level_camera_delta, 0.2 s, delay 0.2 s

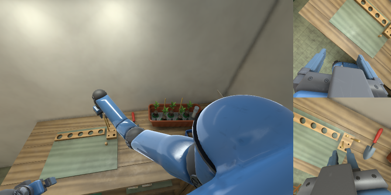R -299 689 561, -18 97 19, 72 0 69, 28. L -447 644 122, -26 91 33, 78 0 62, 94. Base. Camera 956, 0 68 73, 100 0 0

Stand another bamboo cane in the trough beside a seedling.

R495534508500500500500 L499500500 B500500500
